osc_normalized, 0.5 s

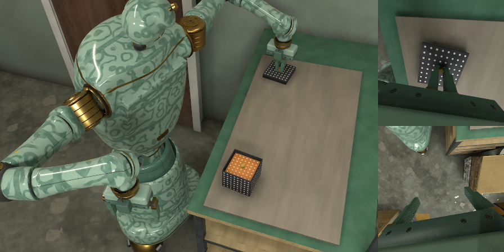R 418 -339 190, 0 1 -100, 87 50 1, 110. L 304 551 39, 1 1 -100, 98 18 1, 11. Camera 927 -596 1121, -48 46 -74, 74 67 -7

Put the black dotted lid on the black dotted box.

[0.000, 0.000, 0.000, 0.000, 0.000, 0.000, -1.00, 0.059, -0.079, 0.210, 0.000, 0.000, 0.000, 0.87]
